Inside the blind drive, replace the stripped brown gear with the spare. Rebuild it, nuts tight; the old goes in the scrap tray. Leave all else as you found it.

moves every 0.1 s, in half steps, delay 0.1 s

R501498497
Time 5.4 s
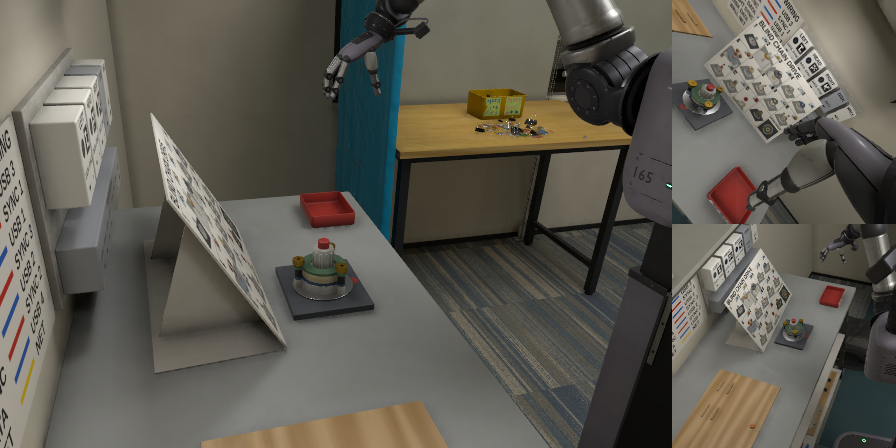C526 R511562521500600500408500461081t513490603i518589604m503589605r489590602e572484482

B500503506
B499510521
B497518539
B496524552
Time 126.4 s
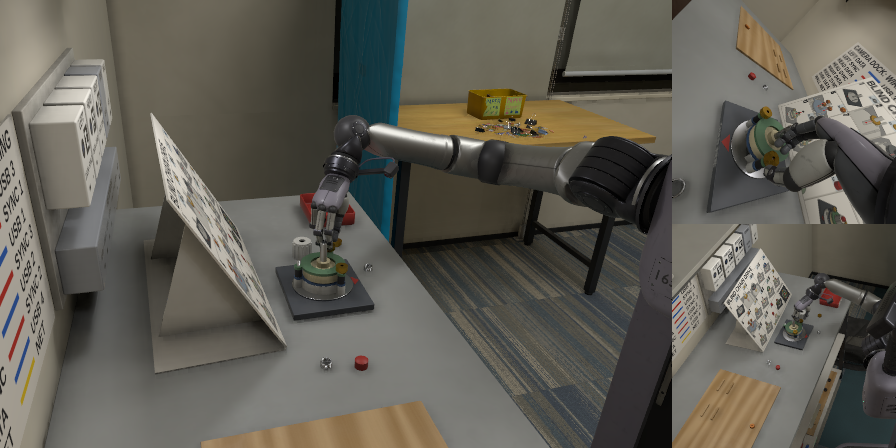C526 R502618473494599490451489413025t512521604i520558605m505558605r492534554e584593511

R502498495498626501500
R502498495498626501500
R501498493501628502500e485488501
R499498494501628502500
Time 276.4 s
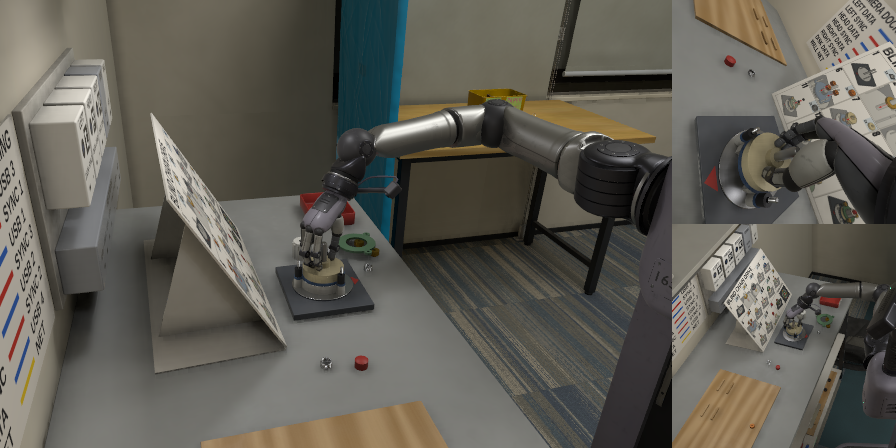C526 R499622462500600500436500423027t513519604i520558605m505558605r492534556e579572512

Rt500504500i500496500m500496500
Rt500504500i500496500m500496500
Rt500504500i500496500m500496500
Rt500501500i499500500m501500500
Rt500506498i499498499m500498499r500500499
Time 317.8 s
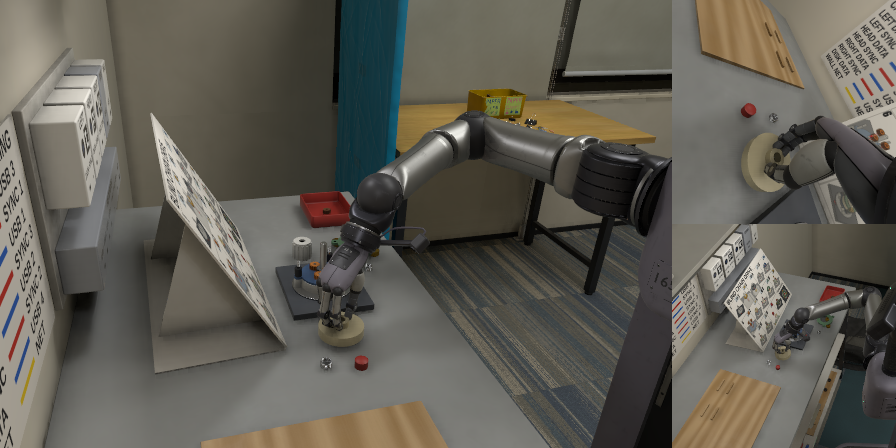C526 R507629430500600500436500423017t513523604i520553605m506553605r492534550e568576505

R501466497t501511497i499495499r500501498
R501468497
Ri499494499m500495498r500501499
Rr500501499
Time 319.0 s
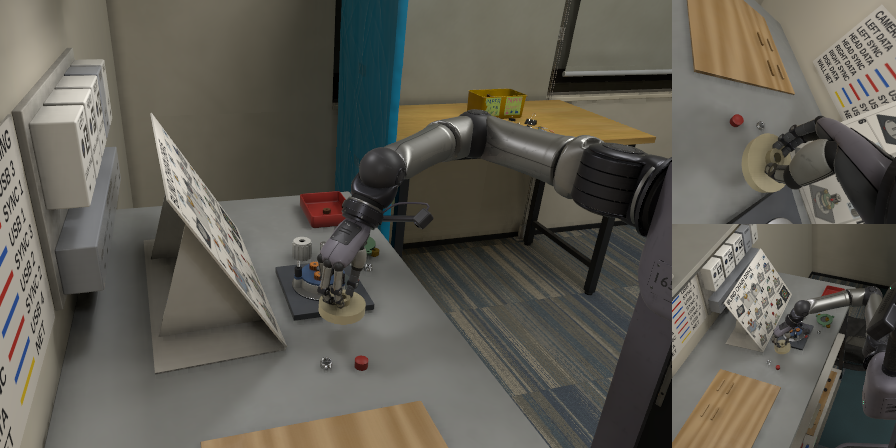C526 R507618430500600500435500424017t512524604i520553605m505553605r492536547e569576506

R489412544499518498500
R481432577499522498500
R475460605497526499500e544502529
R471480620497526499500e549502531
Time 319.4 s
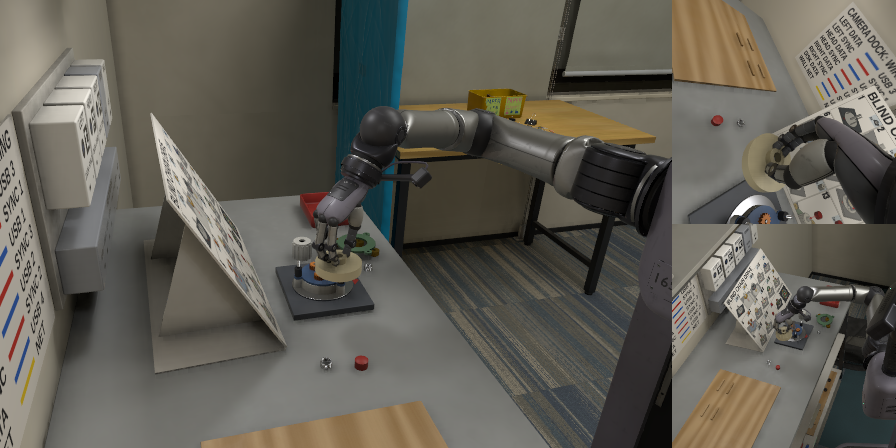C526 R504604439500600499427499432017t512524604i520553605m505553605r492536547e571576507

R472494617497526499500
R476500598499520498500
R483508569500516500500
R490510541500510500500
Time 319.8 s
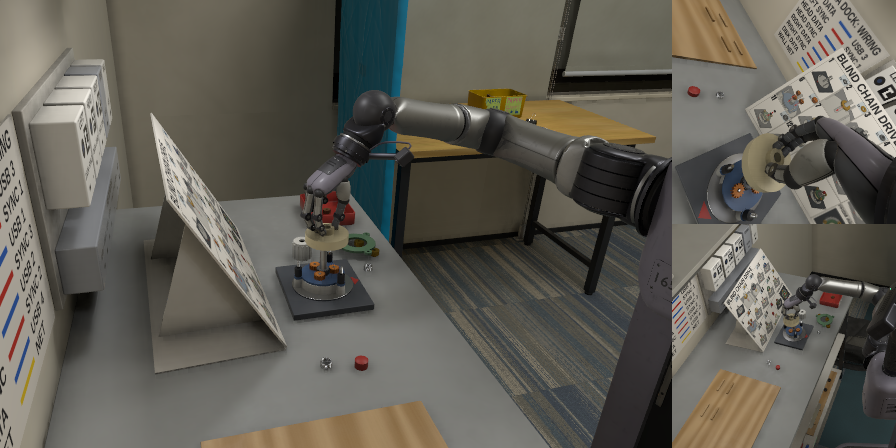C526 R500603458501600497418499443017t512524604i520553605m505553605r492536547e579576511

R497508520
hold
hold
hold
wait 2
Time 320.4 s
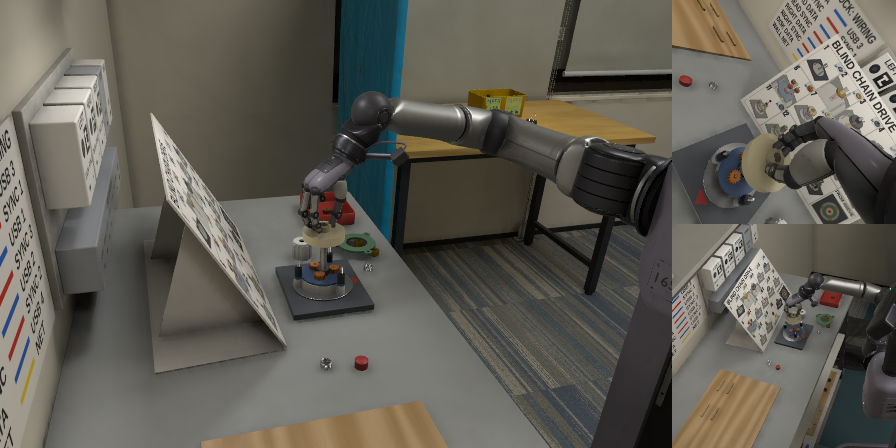C526 R499604462501600497416499446017t512524604i520553605m505553605r492536547e581577512

R501496497
hold
hold
R499498498
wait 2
R501504497
R503508496
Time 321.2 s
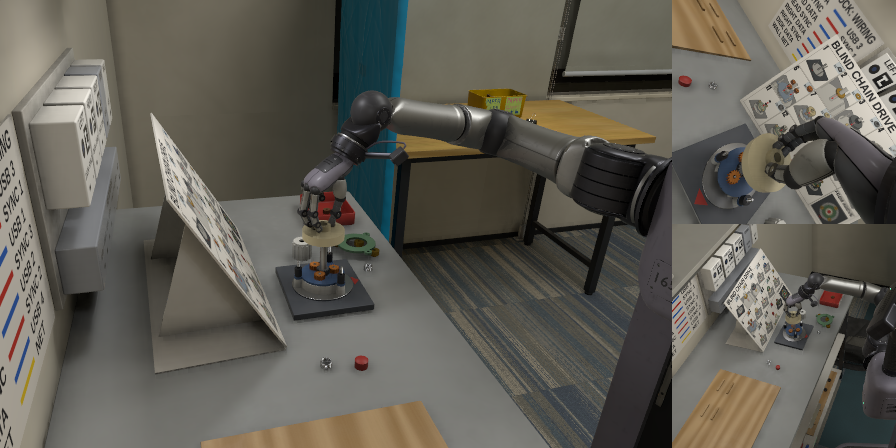C526 R499604462501600497416499446017t512524604i520553605m505553605r492536547e580577512

R503512496
R502512499
R502512499
R500512500
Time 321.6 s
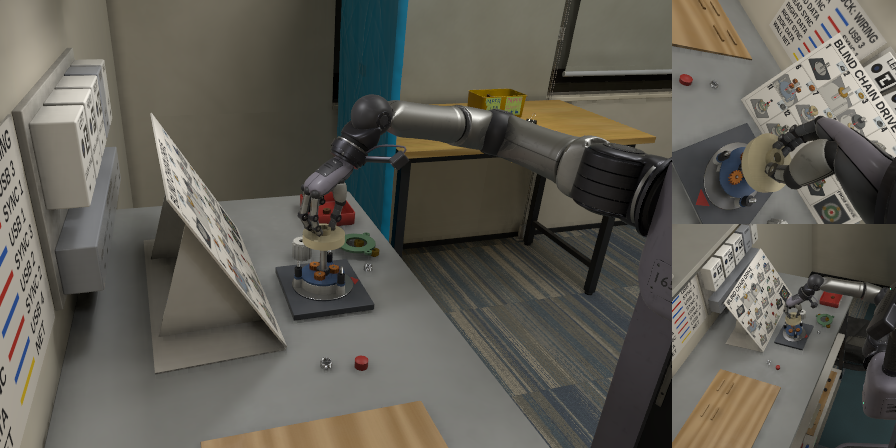C526 R499606462501600497416499446017t512524604i520553605m505553605r492536547e581577512

R501512497
R501512497
hold
hold
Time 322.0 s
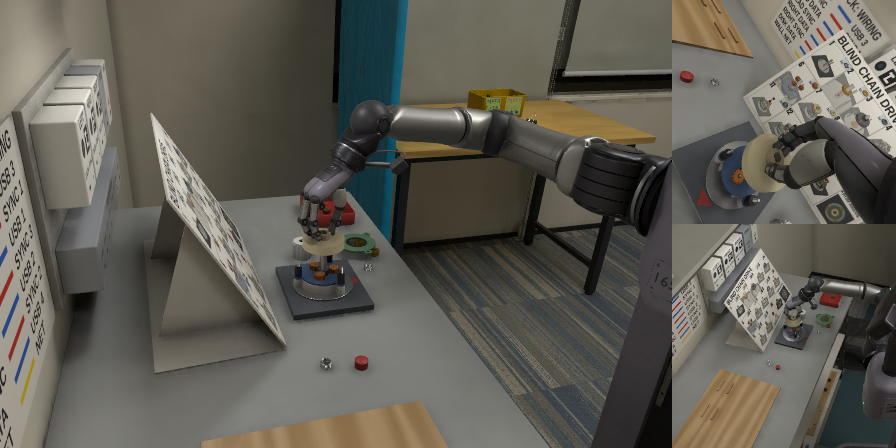C526 R499608462501600497416499446017t512524604i520553605m505553605r492536547e581577513

Rt502512497i499493498m500494498
hold
hold
R500512500
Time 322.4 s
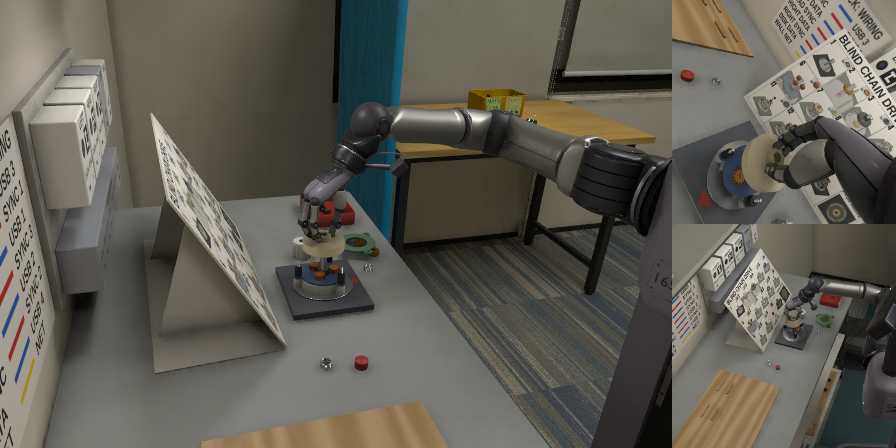C526 R499609462501600497416499446017t512524604i520553605m505553605r492536547e581577513

R500528500
R500540500
R502542499
R501542497
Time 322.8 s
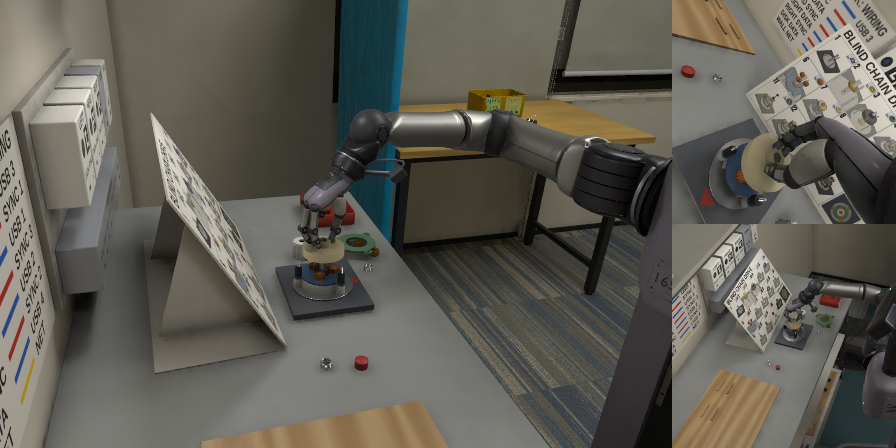C526 R499613462501600497416499446017t513524604i520553605m505553605r492536547e582577513

R501540497501500502500
R501532497
R502524499
R502512499
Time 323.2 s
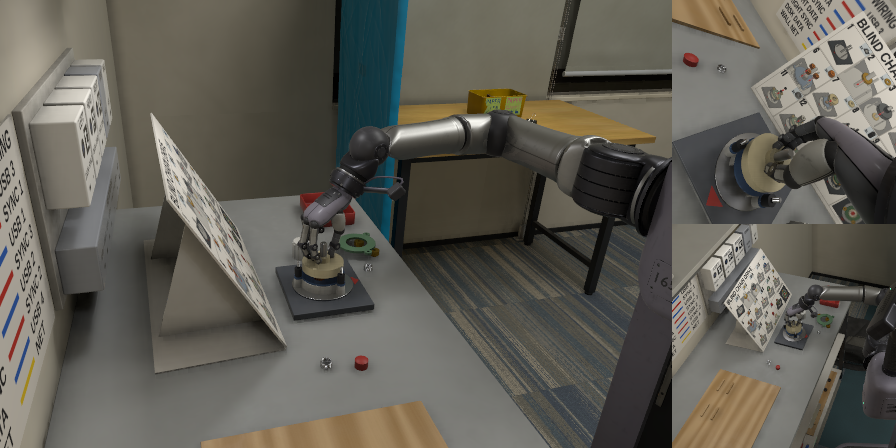C526 R499620462500600497416499446017t513524604i520553605m505553605r492536547e582577513

hold
R501500497
hold
hold
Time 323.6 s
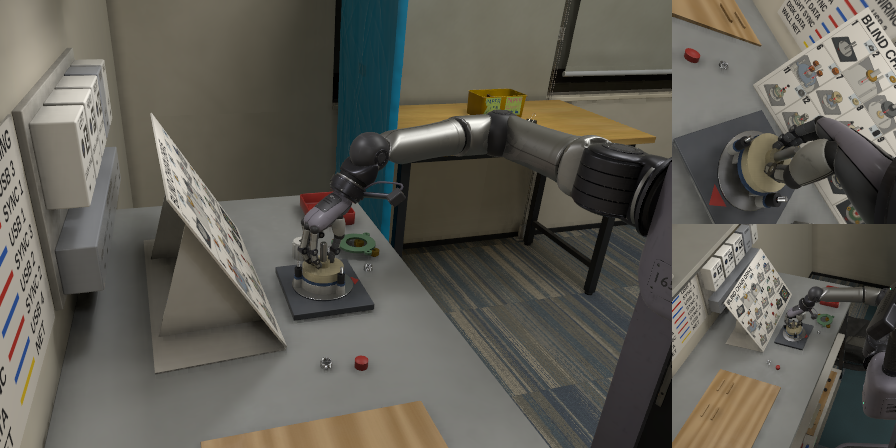C526 R499622462500600497416498446017t513524604i520553605m505553605r492536547e582577513

Rt500506499i500496499m500497499
Rt501500500i500499500m500499500
Rt500499500i500502500m500502500
Rt500498500i500503500m500503500
Rt500497500i500504500m500504500
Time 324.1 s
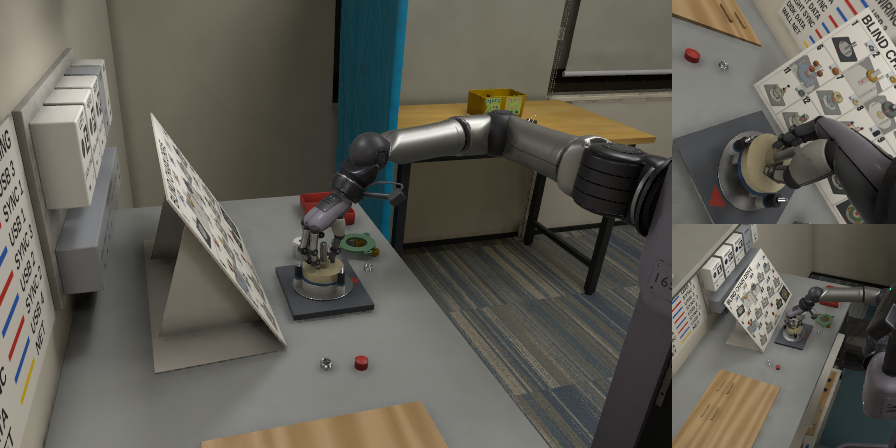C526 R499622462500600497416498446019t513522605i520554605m505554605r492536547e582577513

Rt500492500i500509500m500508500r500499502
R501490497t500482500i500516500m500516500r500499504
R502478499t500472499i500522500m500522500r500499504
R501462497t500472497i500523500m500526500r500499505
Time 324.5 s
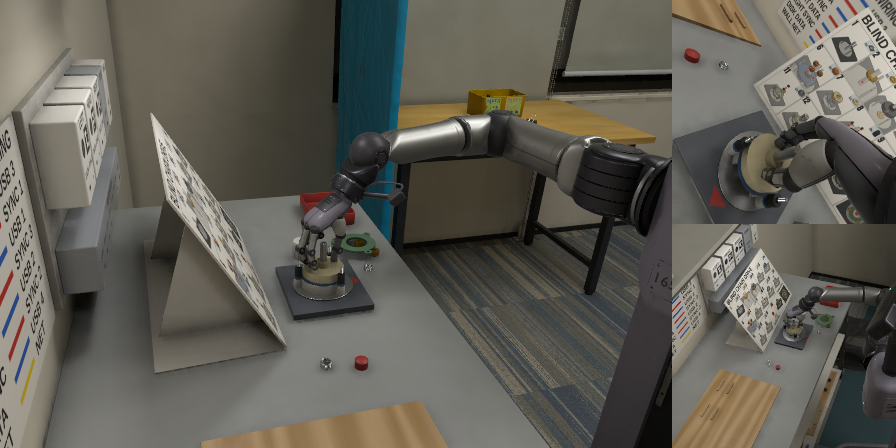C526 R499621462500600497416499446036t513514605i520563606m505563606r492535549e582577513

R500448500t500483498i500516499r500499504
R502434504t500494499i500510498m500512499r500499504
R507426514500502500500m500504499
R521442545
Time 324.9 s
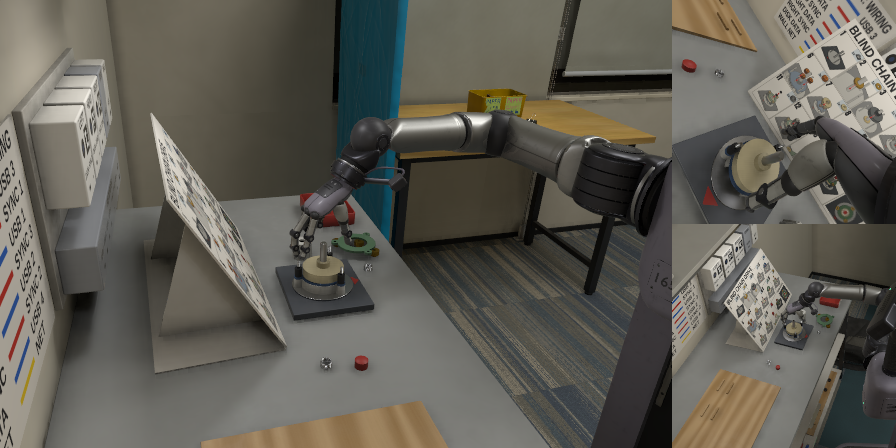C526 R499614462500600497416498446081t513488603i520585606m505588606r492534554e582577513

R535466583502504499500
R547488611
R550496620502504499500
R551502622503502501500
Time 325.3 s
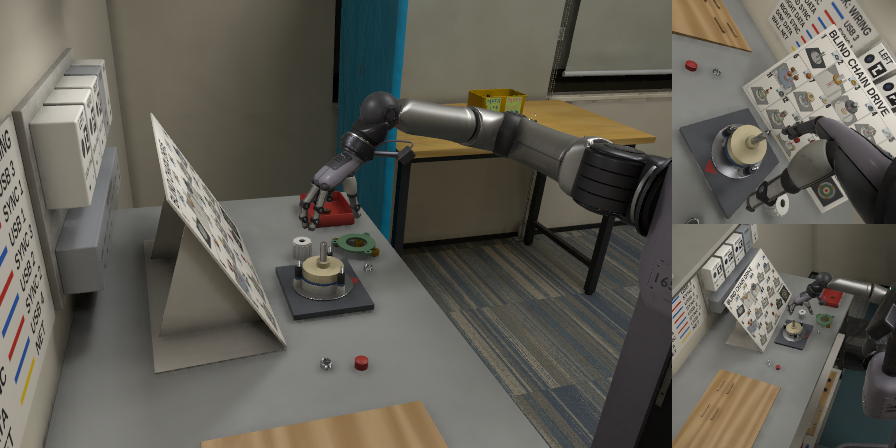C526 R504606474500600498415499447081t512489603i520586605m505590605r492533555e590579515

R551508618504502500500
R544526601504502498500
R534546581504504498500
R522566552
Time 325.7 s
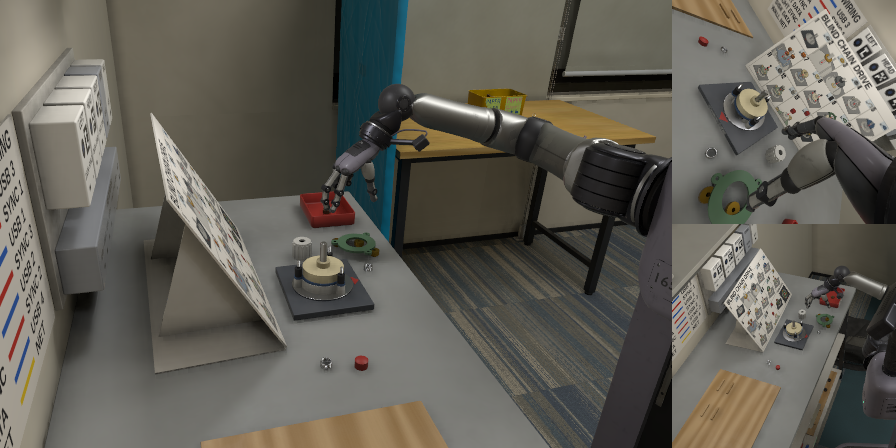C526 R512608494500600499414499448081t512489603i520586605m505590605r492533555e602582517

R512576528
R505570509
R501556502
R499532498
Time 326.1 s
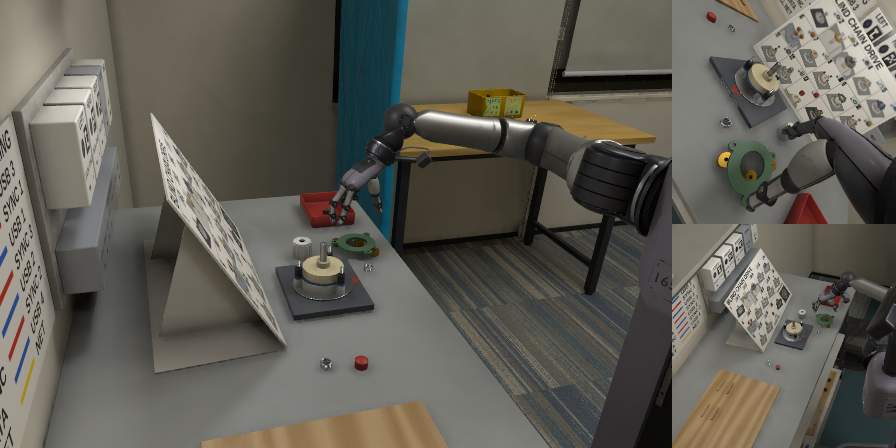C526 R515620502500600500414500449081t512489603i520586605m505590605r492533555e607584517

R501514497
hold
hold
hold
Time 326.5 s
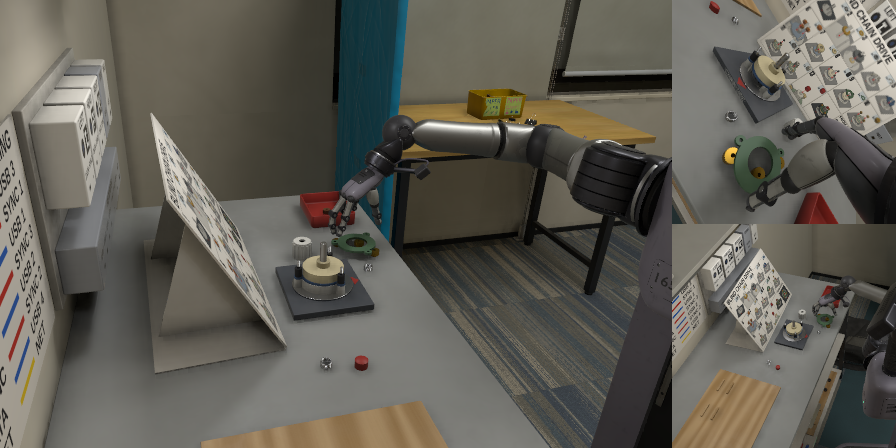C526 R515624502500600500414500449081t512489603i520586605m505590605r492533555e608585517

R499514498500502500500
R499530498
R499538498
R501536497
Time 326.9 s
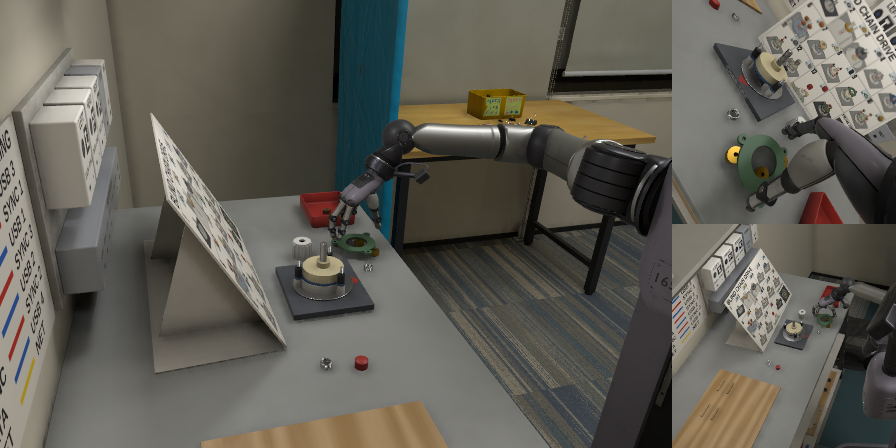C526 R515627502500600500413500450081t512489603i520586605m505590605r492533555e608585517

R501530497
R501524497
hold
R500506500
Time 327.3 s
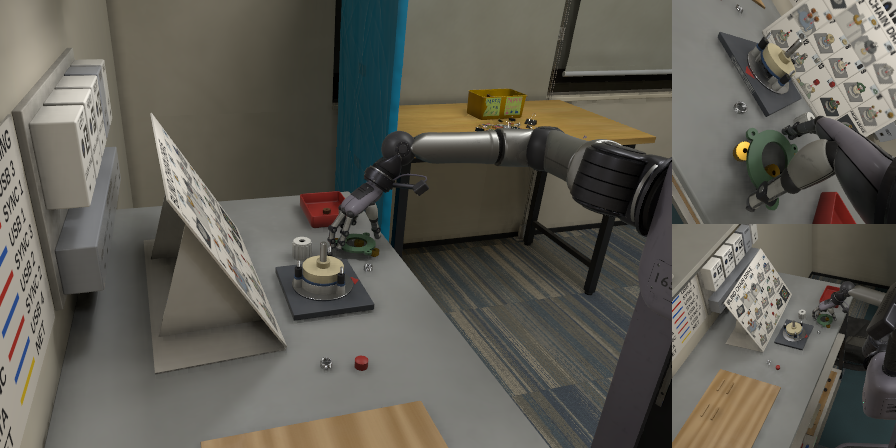C526 R515632502500600500413500450081t512489603i520586605m505590605r492533555e608586517

hold
hold
hold
Rt500504501i500497500m500495500
Rt500505501i500496500m500494500
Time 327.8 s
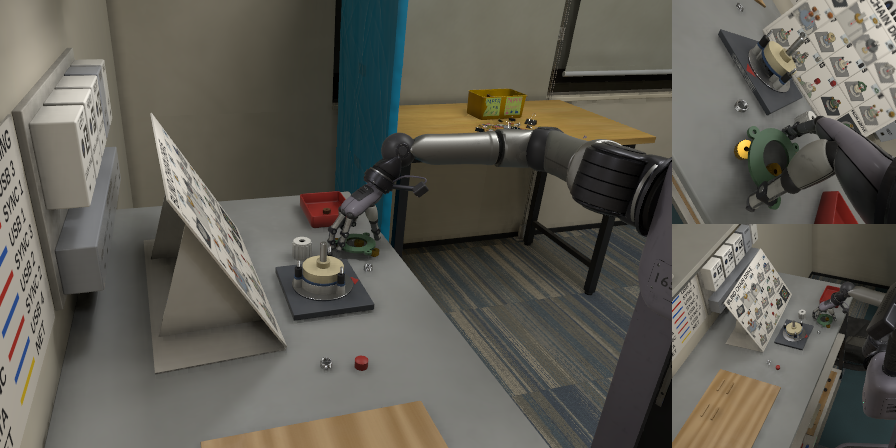C526 R515633502500600500413500450081t512489603i520586605m505590605r492533555e608586517

Rt500505501i500498500m500494500
Rt500504501i500503499m500494500
Rt500502500i500506498m500494500
Rm500494500
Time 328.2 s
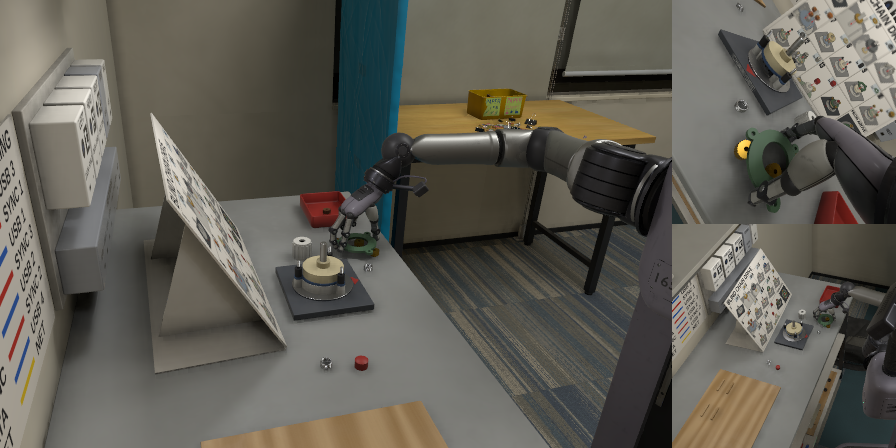C526 R515633502500600500413500450076t513493604i520582606m505582605r492533555e608586517

Rt500501500m500499500
Rt500508502i500502500m500498501
Rt500514502i500499500m500495500r500500498
Rt500517502i500496501m500492500
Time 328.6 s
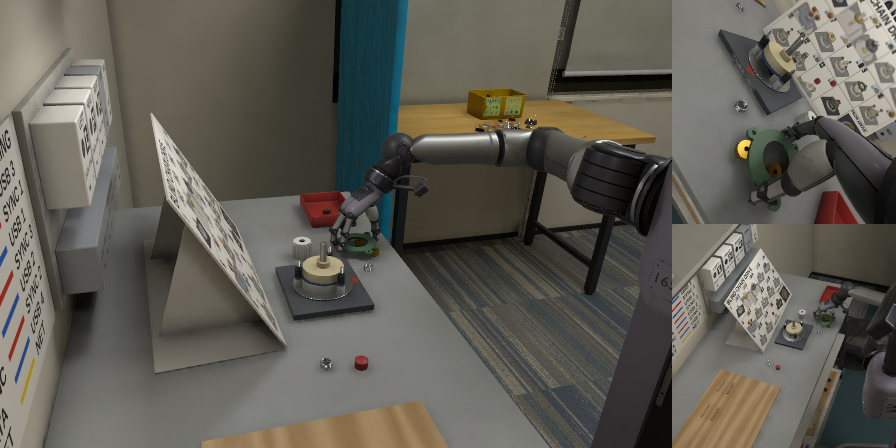C526 R515633502500600500413500450075t513495604i520584606m505581605r492533555e608586517

Rm500490500r500500497
Ri500495501m500488499
R501498497r500500498
R501492497t499513501r500500498
R501484497r500500498
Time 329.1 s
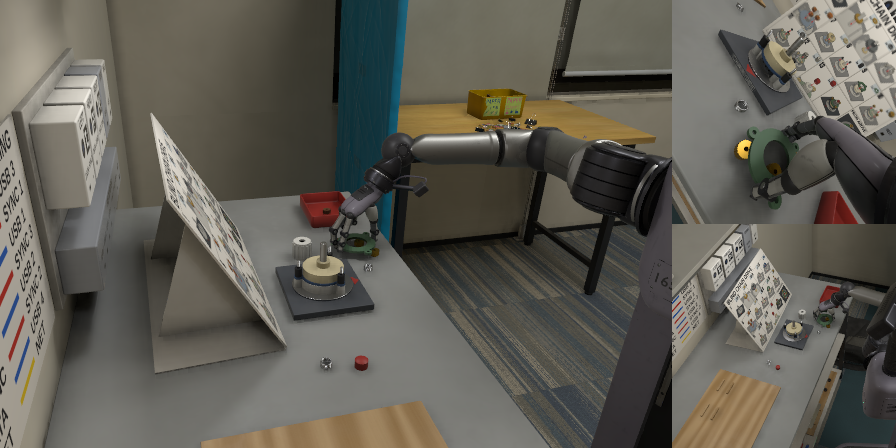C526 R515633502500600500413500450072t513497605i520582606m505581605r492534552e608586517

R499478498
R499474498m500490500r500500498
R498468496
R501466497
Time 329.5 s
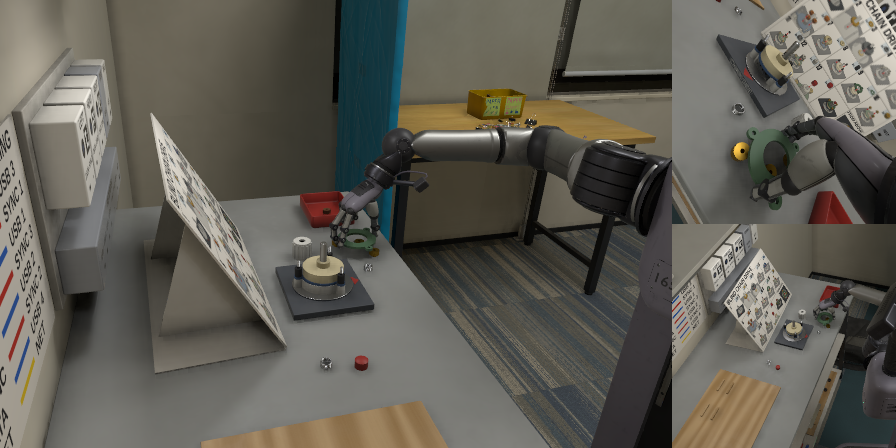C526 R515630502500600500413500450072t513497605i520582606m505581605r492534550e608585517

R501472497i499497501r500501499
hold
hold
Rr500501499
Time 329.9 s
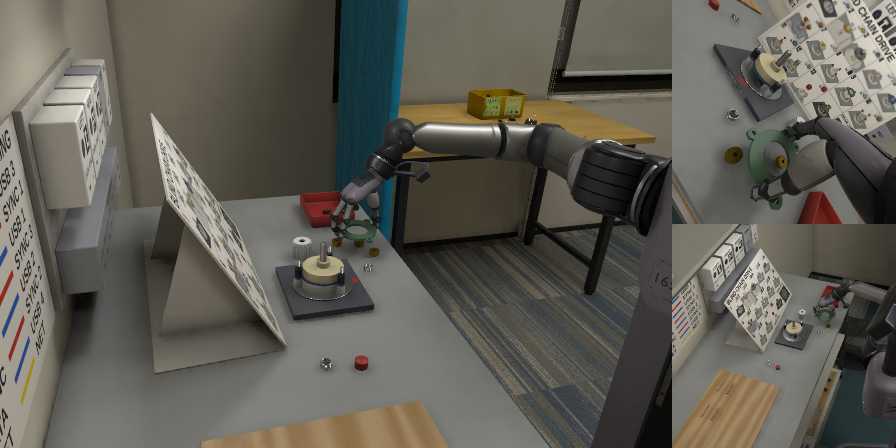C526 R515625502500600500413500450072t513497605i520583606m505581605r492534548e608584517

hold
R499494498
R499476498
R498454496500498500500e496500500
R496428488500494500500
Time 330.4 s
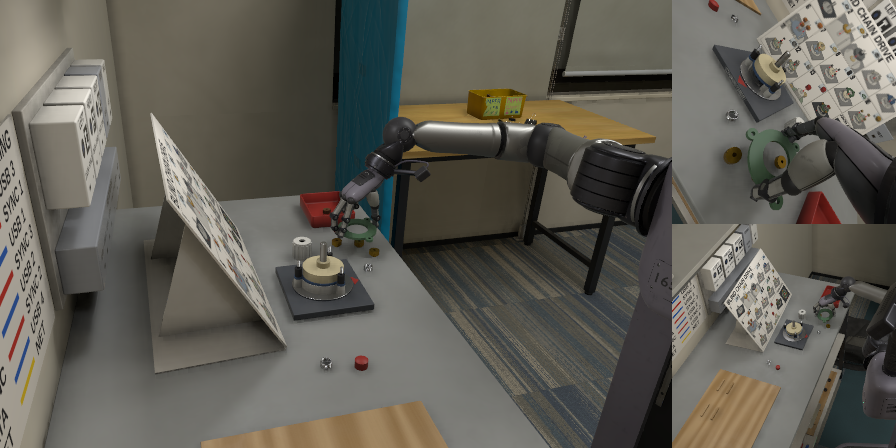C526 R515624502500600500413500450072t513497605i519582606m505581605r492535547e608584517

R490414476500492500500
R478418448497488499500
R468436420496484497500
R456462392496482497500
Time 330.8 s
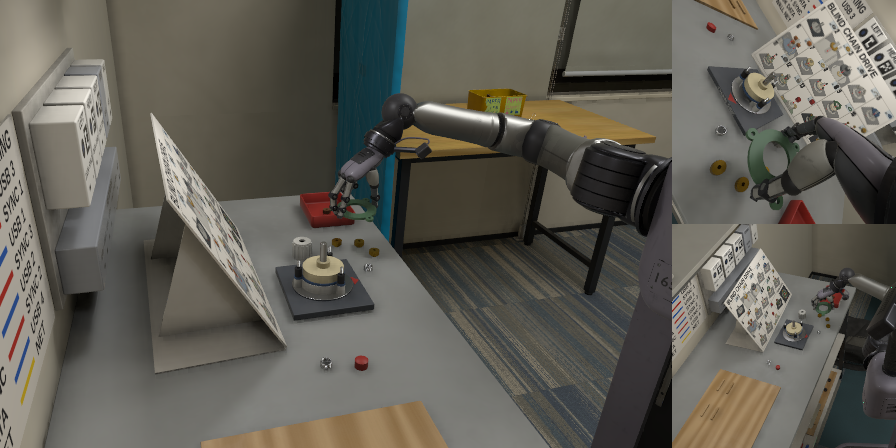C526 R514611498500600499415500447072t513497605i519582606m505581605r492535547e604582518

R451482377496482497500
R447494370496482500500
R448504372496482500500
R456524390496482500500
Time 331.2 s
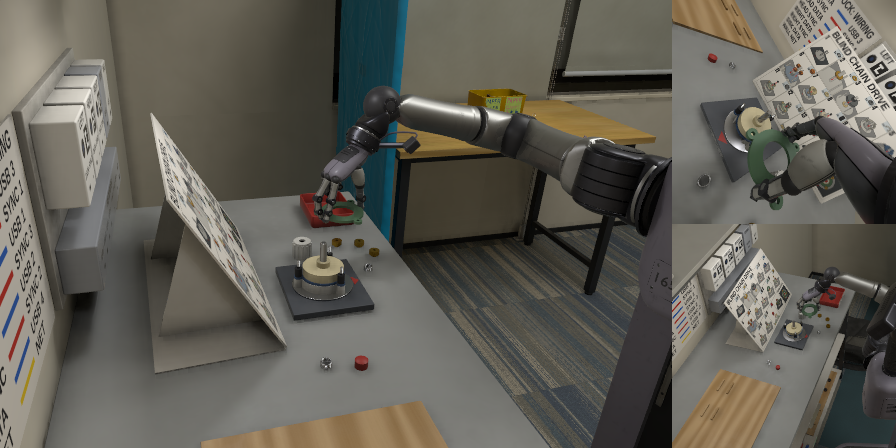C526 R506607479502600497422500438072t513497605i519582606m505581605r492535547e591579516

R465544414496484500500
R481552449497488499500
R492546475497492499500
R500530491
